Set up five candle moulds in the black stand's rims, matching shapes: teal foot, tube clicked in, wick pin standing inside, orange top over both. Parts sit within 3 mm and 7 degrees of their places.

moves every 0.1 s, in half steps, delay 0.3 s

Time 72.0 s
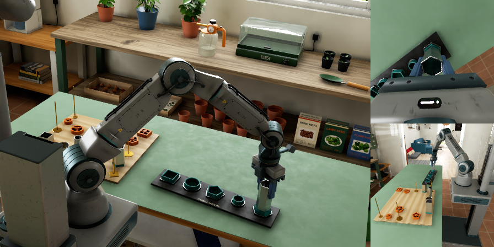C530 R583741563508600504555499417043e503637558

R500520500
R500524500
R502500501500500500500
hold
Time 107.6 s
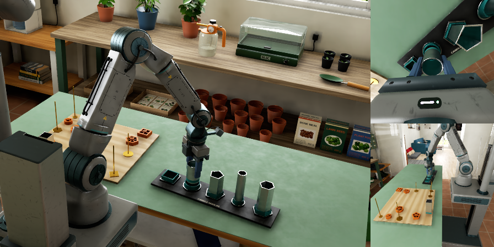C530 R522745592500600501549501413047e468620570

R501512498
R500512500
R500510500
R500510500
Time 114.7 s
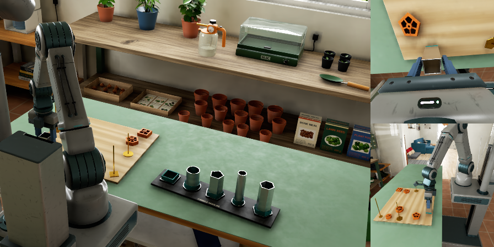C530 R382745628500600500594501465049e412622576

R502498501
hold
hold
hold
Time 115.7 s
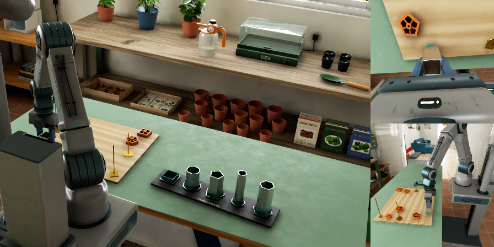C530 R382743628499600500594501466039e413620574

R550404488501502498500
R571416484
R587430481500502500500
R600446478
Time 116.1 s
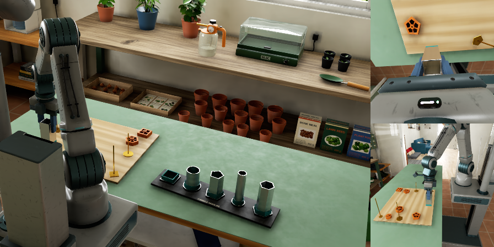C530 R387725627499600500594501466039e421612562

R604458477498504499500
R609468475
R611478476500504500500
R614486475
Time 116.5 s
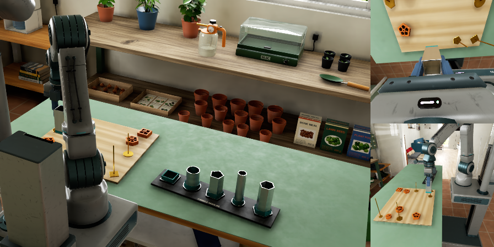C530 R405711623499600501593502464039e431607549

R614492475
R614496475499502497500
R613498477499504497500
R614502475
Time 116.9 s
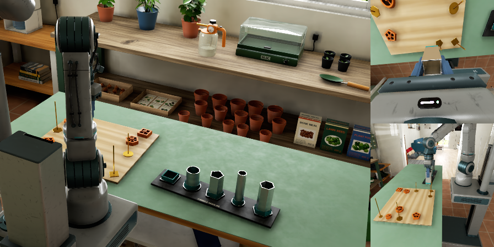C530 R428707618498600501593502462039e437605540

R613504477500504500500
R614504475
R614506475500504500500
R613512477
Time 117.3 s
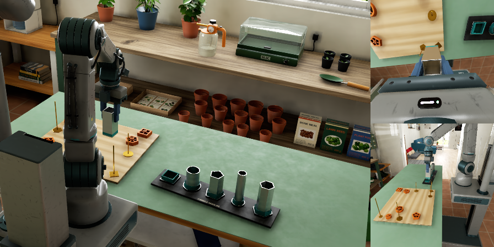C530 R451707613499600501592501460039e439605537

R611518476499504497500
R609528477
R604540477501502498500
R594558480500502500500
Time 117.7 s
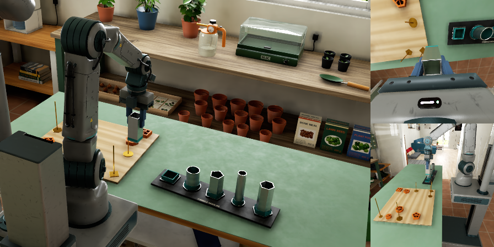C530 R474709608498600501591502458039e442606541

R582572484e531522577
R558584489501502498500
R537586493
R517572496
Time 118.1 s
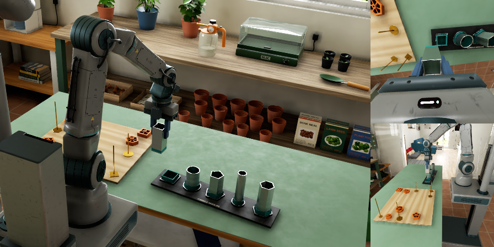C530 R495719604498600500590502457039e448609554

R507550499
R500524500
hold
hold
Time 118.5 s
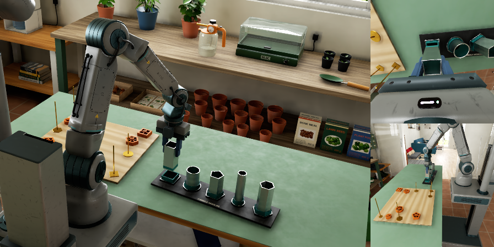C530 R502735603499600501590501456039e454614565

hold
hold
R500504500
R500508500498500499500
R500510500
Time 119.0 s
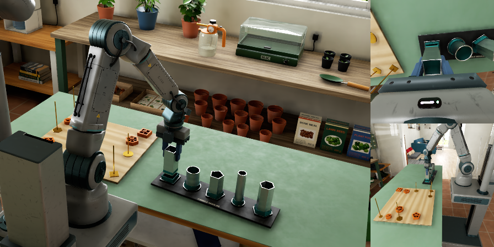C530 R502737603499600501590501456039e454614566

R500510500
R500510500
R500512500
R500512500
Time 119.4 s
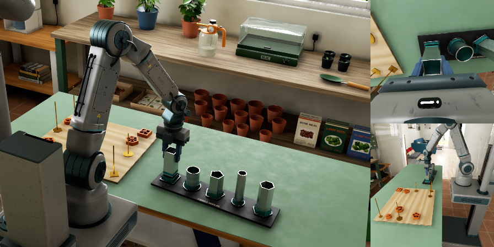C530 R502739603500600500590500456039e455615567

R499510497
R501510498
R500510500
R500512500
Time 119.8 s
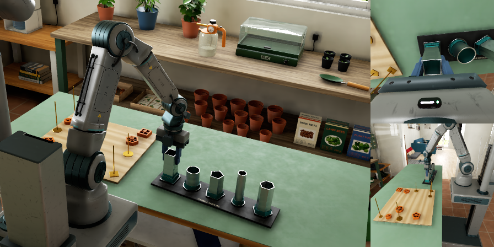C530 R502741603500600500590500456039e456616569

R500510500
R500510500
R500510500
R500514500
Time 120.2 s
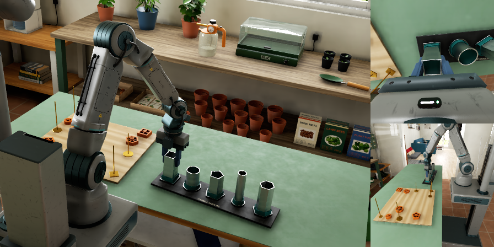C530 R502743603500600500590500456039e457617570

R500518500
R499522502
R502500501
R500500500
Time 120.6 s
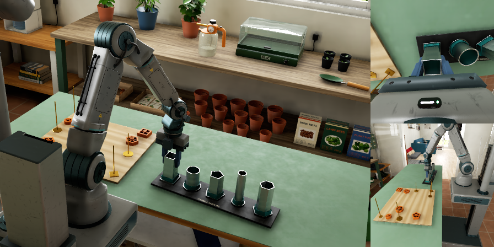C530 R502744603500600500590500456039e457617571

hold
hold
hold
hold
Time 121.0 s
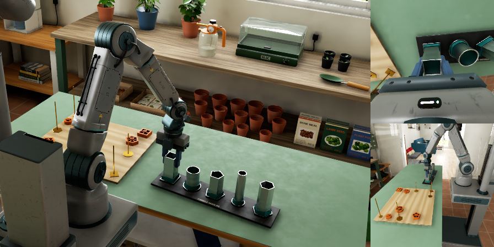C530 R502744603500600500590500456039e457617570

R500502500500500500510
hold
hold
hold
R500480500
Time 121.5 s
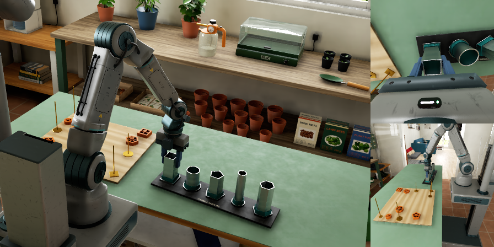C530 R502744603500600500590500456049e457617570

R499458502
R497432503
R491420505
R474422515
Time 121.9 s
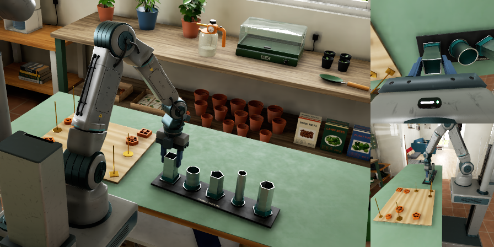C530 R502740603500600500590500456049e455615568

R453434531
R427454546
R410470556500500500473
R402482562
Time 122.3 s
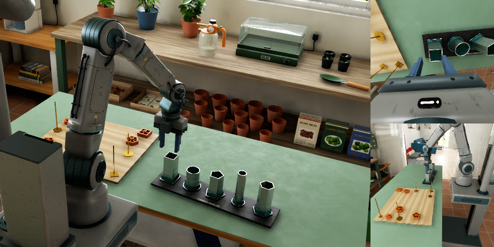C530 R497725606500600500590500456049e449610558

R401488563
R401492563
R399492563499498502500
R401490563
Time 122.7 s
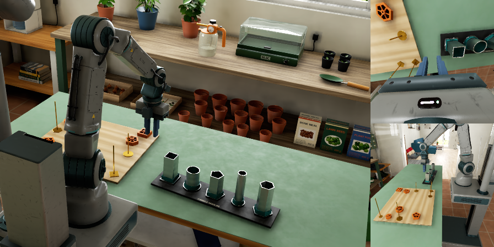C530 R477720618500600500590500456022e443609556

R401490563
R401492563
R399492563
R399492563
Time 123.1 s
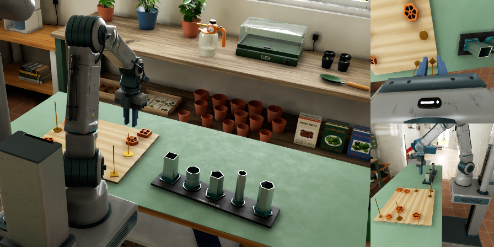C530 R457718631500600500590500457022e437610561

R399490563502498501500e459518537
R401492563
R401490563
R401492563
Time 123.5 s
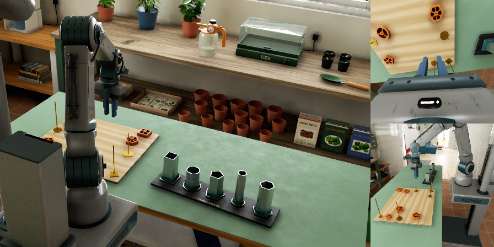C530 R436716644500600500590500457022e430613568

R401490563
R399492563500498500500
R401492563
R401492563
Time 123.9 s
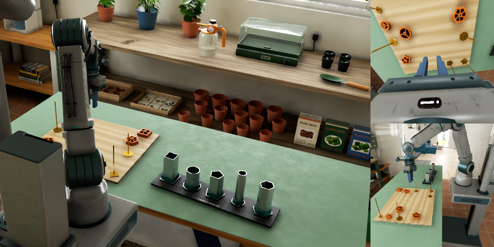C530 R416714656500600500590500457022e422619577

R401492563
R402494562
R409502558
R427518546
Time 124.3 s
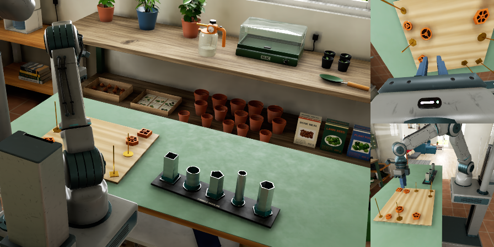C530 R395712669500600500591500458022e413629587

R450534532
R476542516
R491538505
R500524500
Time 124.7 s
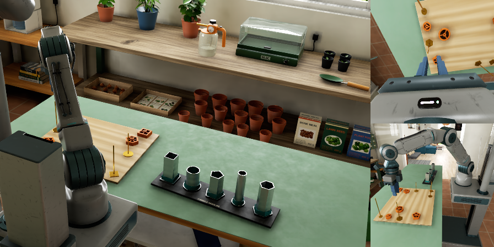C530 R380716679500600500591500458022e406641596

hold
hold
hold
R499514497502498501500
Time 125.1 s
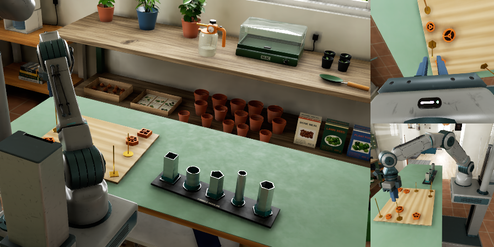C530 R379721679500600500591500458022e405643598

R498530495
R498540495
R499540497
R499534497
R501524498
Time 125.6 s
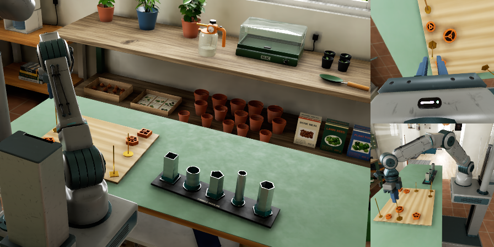C530 R378725679500600501591501459022e404643598

R500512500
R500506500500498500478
R500500500
R500498500500500500500
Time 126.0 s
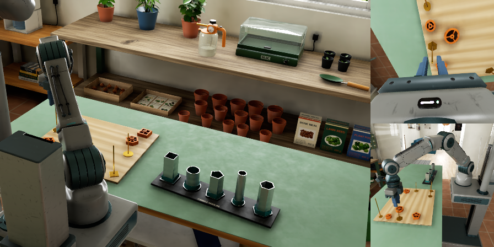C530 R378731679500600501591501459022e404645599

hold
hold
hold
hold
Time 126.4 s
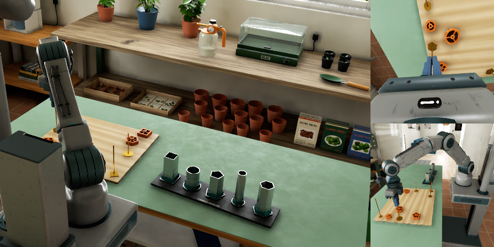C530 R378731679500600501591501459003e404645599

R501480498
R503458497
R515432491
R530418484500502500500
R555418471500504500500
R576430457500504500500
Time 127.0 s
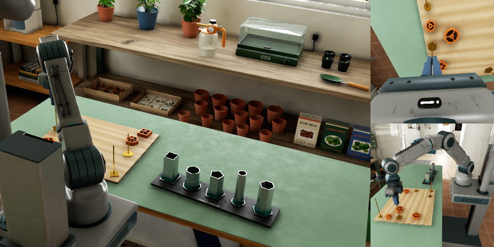C530 R378726678500600501591501459003e405642597

R590448448500506500500e540434443
R596464444498506499500e540442443
R599476443498506499500e541448446
R603484443498506499500
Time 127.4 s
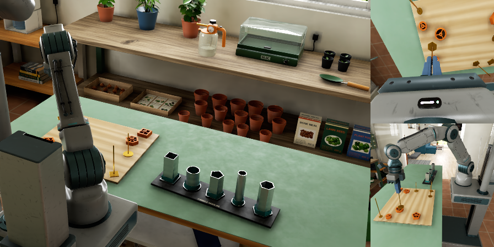C530 R390711672499600502590501457003e413629587

R604486441498506499500
R602488440500506500500
R601488442500506500500
R604488441498506499500
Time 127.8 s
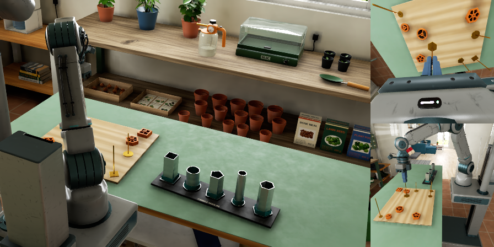C530 R411706660499600501588501453003e422619575

R603486443498506499500
R601486442498506499500
R602488440500508500500
R602488440500508500500
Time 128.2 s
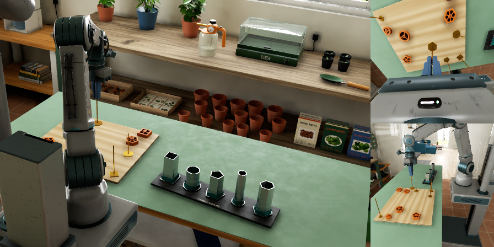C530 R432704648499600501586501449003e430612565

R601488442500506500500
R601486442498506499500
R601488442498506499500
R603488443498506499500
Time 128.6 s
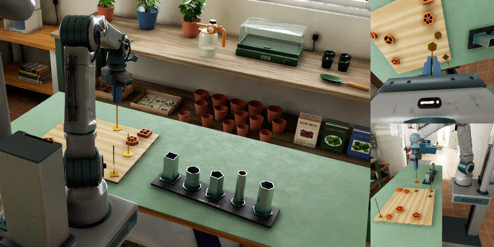C530 R453702636499600501584501445003e437609555

R603488443500506500500
R601488442501506498500
R602488440499506497500
R601488442498506499500
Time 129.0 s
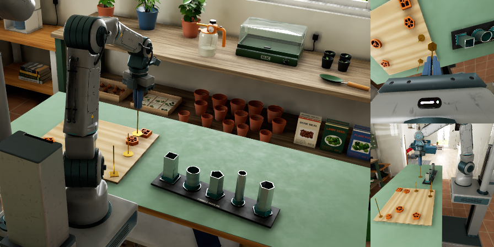C530 R474699625499600500581501442003e441607550

R603488443500508500500
R603488443500508500500
R601488442500506500500
R601488442498506499500
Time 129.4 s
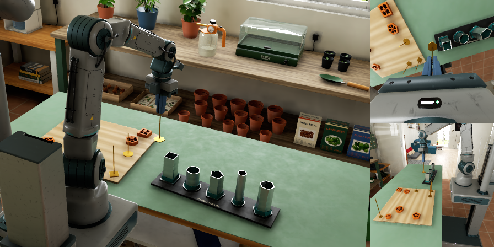C530 R495697613499600500579501438003e445607548

R603488443499506497500e525510528
R604488441499506497500
R601488442500506500500
R601490442500506500500
